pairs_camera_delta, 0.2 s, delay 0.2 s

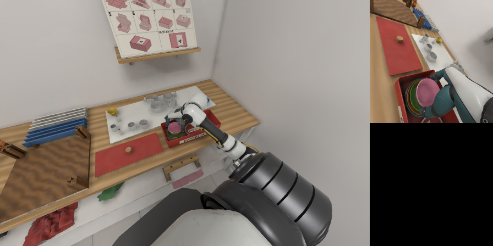R -52 22 678, -2 66 75, -89 -35 29, 78, tips 15 2 125, 23 97 127, 6 93 125, -10 42 58, -22 42 52. Base. Camera 608, 2 -66 -75

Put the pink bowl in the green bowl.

position x=+0 y=+15 z=+16 grip=-15 thumb thumb_x=+0 thumb_y=+5 thumb_z=+1 index index_x=+0 index_y=+3 index_z=-1 middle middle_x=+0 middle_y=-5 middle_z=+0 ring ring_x=+0 ring_y=+0 ring_z=+0 little little_x=+1 little_y=-1 little_z=+1
